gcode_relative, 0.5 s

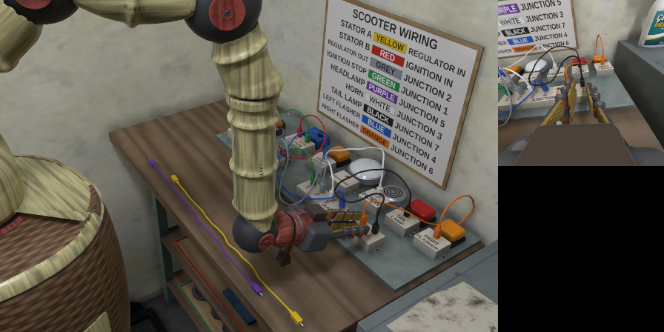R -279 -621 85, -21 -90 -38, -96 26 -6, 21. Base. Camera -707 133 806, 58 -59 -56, -71 -71 0

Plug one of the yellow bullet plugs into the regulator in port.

G91 G1 X45.5 Y38.3 Z34.8 A13.0 B-6.4 C-15.0 S21.0
